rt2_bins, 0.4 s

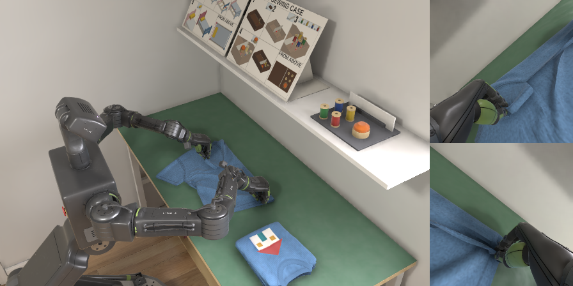R 628 -123 28, 15 1 -99, 99 0 15, 0, tips 15 40 125, 22 51 126, 7 49 126, -13 47 122, -28 49 109. L 555 223 29, 14 1 -99, -99 1 -14, 0, tips 14 -42 124, 22 -53 126, 3 -51 125, -13 -47 121, -28 -49 110. Base. Camera -30 -1229 1239, 32 74 -59, 90 -44 -6

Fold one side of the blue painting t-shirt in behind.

0 128 128 128 128 128 128 163 124 81 143 129 163 137 127 155 132 127 146 128 128 145 129 128 128 128 128 128 128 164 124 174 144 130 93 136 128 106 132 128 108 129 128 108 128 128 128 128
